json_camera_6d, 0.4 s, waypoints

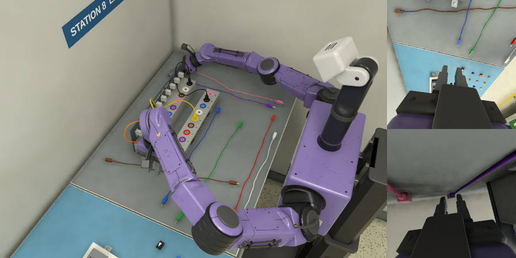R -101 -276 1708, -82 36 45, -2 76 -65, 26. L -125 127 1094, -11 70 71, 91 35 -20, 21. Base. Camera 1149, 0 -65 -76
{"right": {"position": [-0.101, -0.276, 1.708], "rotation": [0.579, 0.538, 0.613, -0.020, 0.761, -0.648], "gripper": 0.026}, "left": {"position": [-0.125, 0.127, 1.094], "rotation": [0.392, -0.627, 0.673, 0.914, 0.352, -0.204], "gripper": 0.021}, "base": [0.000, 0.000, 0.000]}

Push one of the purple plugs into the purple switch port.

{"right": {"position": [-0.101, -0.276, 1.709], "rotation": [0.583, 0.536, 0.610, -0.033, 0.766, -0.642], "gripper": 0.000}, "left": {"position": [-0.125, 0.127, 1.094], "rotation": [0.392, -0.627, 0.673, 0.914, 0.352, -0.204], "gripper": 0.021}, "base": [0.000, 0.000, 0.000]}
